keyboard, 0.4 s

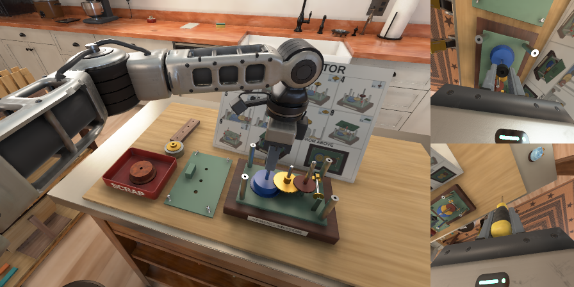R 461 134 146, 1 100 1, 84 -1 -54, 29. L 125 318 312, 0 100 0, 30 0 95, 25. Base. Head 18 41. Camera 461, 0 66 75, 100 0 0

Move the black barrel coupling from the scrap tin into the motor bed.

R> x10 L> f8 x24
